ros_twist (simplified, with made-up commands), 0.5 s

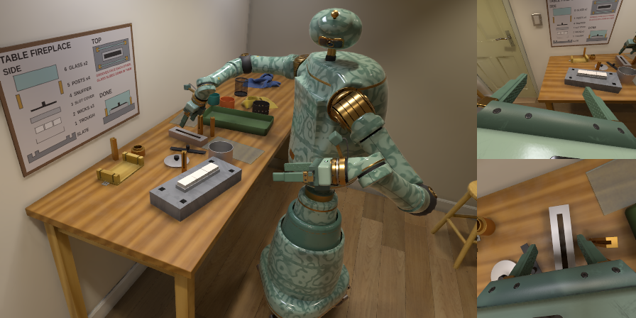R 563 -310 103, 38 -25 -89, -56 -83 0, 78. L 327 450 302, 87 -42 -26, -49 -82 -29, 110. Base. Camera 572 1169 761, -15 -85 -50, -99 14 6

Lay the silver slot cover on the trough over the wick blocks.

right_twist: {linear: {x: 0.000, y: -0.020, z: -0.068}, angular: {x: 0.01, y: 0.01, z: -0.17}}
right_gripper: {position: 0.078}
left_twist: {linear: {x: 0.000, y: 0.000, z: 0.000}, angular: {x: 0.00, y: 0.00, z: 0.00}}
left_gripper: {position: 0.110}
cmd_vel: {linear: {x: 0.000, y: 0.000}, angular: {z: 0.000}}
